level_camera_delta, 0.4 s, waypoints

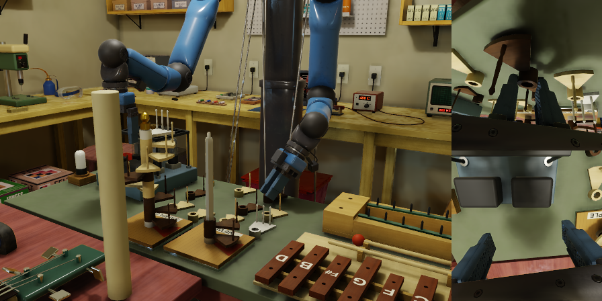R -295 276 1150, 0 100 0, 87 0 -49, 94. L 119 424 1110, -56 81 -20, 33 0 -94, 27. Camera 461, 0 26 96, 100 0 0

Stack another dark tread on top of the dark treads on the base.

L454377424500500500492
